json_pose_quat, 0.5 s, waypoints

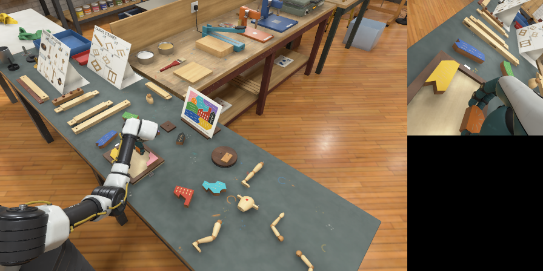R 604 -233 962, 2 1 -100, 69 72 2, 37, tips 15 20 124, 24 71 125, 7 72 125, -10 42 56, -22 42 51. Base. Camera -209 -588 1887, 71 4 -71, 6 -100 0
{"arm": {"position": [0.604, -0.233, 0.962], "rotation": [0.005, 0.374, 0.927, 0.007], "gripper": 0.037, "thumb": [0.015, 0.020, 0.124], "index": [0.024, 0.071, 0.125], "middle": [0.007, 0.072, 0.125], "ring": [-0.010, 0.042, 0.056], "little": [-0.022, 0.042, 0.051]}, "base": [0.000, 0.000, 0.000]}

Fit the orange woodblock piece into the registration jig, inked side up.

{"arm": {"position": [0.604, -0.234, 0.941], "gripper": 0.022, "thumb": [0.016, 0.039, 0.120], "index": [0.023, 0.063, 0.123], "middle": [0.006, 0.063, 0.123], "ring": [-0.011, 0.041, 0.057]}}
